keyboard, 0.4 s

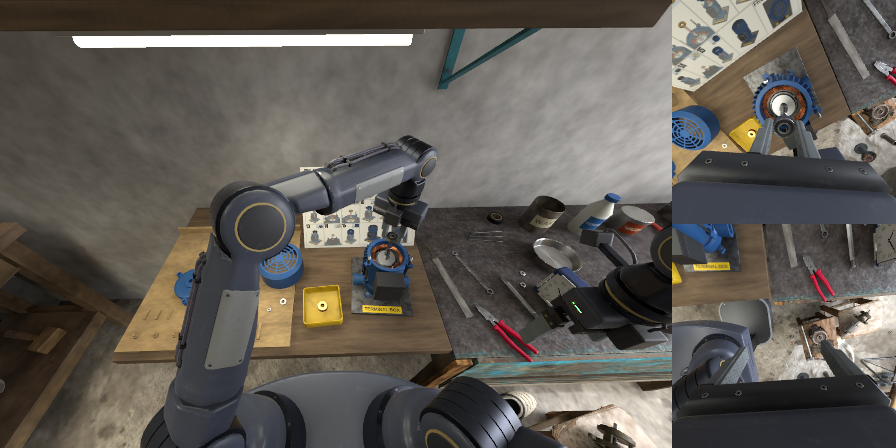R 372 403 133, 0 100 0, 100 0 3, 104. L 146 458 393, 0 100 0, 82 0 -57, 31. Base. Camera 1575, 0 73 69, 100 0 0

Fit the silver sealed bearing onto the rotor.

L> f5 x10
